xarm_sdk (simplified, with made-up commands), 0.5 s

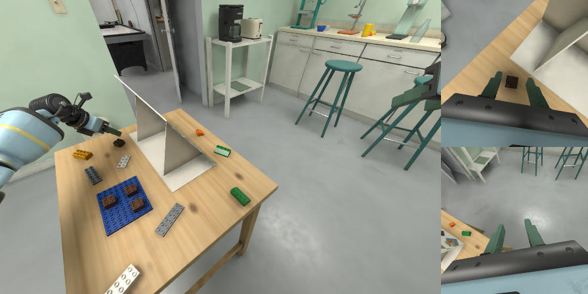R 536 -324 339, 73 -11 -68, -14 -99 1, 42. L 729 501 73, 55 -19 -81, -30 -95 1, 52. Base. Camera 227 8 479, 74 7 -67, 9 -100 0
right.set_servo_cartesian([535.5, -323.5, 339.0, 179.6, -47.3, -7.9])
right.set_gripper_position(328)
left.set_servo_cartesian([729.4, 501.0, 72.8, 179.1, -35.6, -17.2])
left.set_gripper_position(399)
base.move(0.0, 0.0, 0.0)

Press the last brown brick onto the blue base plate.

right.set_servo_cartesian([535.2, -323.6, 338.9, 179.6, -47.3, -7.9])
left.set_servo_cartesian([730.0, 502.7, 30.2, 178.9, -35.1, -15.6])
base.move(-0.1, -0.1, 0.0)
